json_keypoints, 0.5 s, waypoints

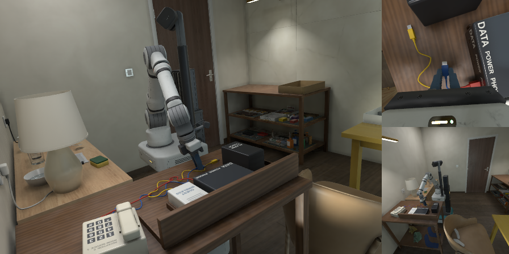R 122 531 54, -25 3 -97, 12 99 0, 16. Base. Camera 594 1357 479, -47 -84 -27, -85 51 -11
{"arm": {"points": [152.3, 527.9, 169.7, 119.6, 513.5, 53.7, 123.9, 549.1, 53.6]}, "base": [0.0, 0.0, 0.000]}

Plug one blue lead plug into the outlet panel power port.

{"arm": {"points": [141.5, 526.4, 176.2, 112.3, 540.4, 60.2, 126.3, 554.6, 60.1]}}
